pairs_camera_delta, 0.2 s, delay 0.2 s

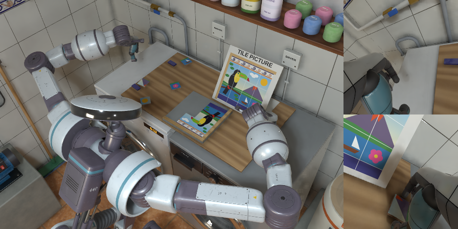R 448 84 1637, 8 67 73, 80 -48 35, 41, tips 21 16 149, 21 101 150, 9 54 93. L -207 -338 1947, 8 67 74, -5 75 -67, 37, tips 23 -18 142, 23 -98 144, 9 -54 93. Base. Camera 1314, -8 -68 -73

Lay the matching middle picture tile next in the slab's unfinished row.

R: position x=+2 y=+15 z=+16 rotation rx=+0.2 ry=+0.2 rz=-0.2 grip=-9 thumb thumb_x=+2 thumb_y=+6 thumb_z=-14 index index_x=+2 index_y=-7 index_z=-12 middle middle_x=+0 middle_y=+0 middle_z=-1 | L: position x=+1 y=+0 z=+0 grip=-1 thumb thumb_x=+0 thumb_y=+0 thumb_z=+0 index index_x=+0 index_y=+0 index_z=+0 middle middle_x=+0 middle_y=+0 middle_z=+0 | base forward=+0 left=+0 turn_left=+0.0
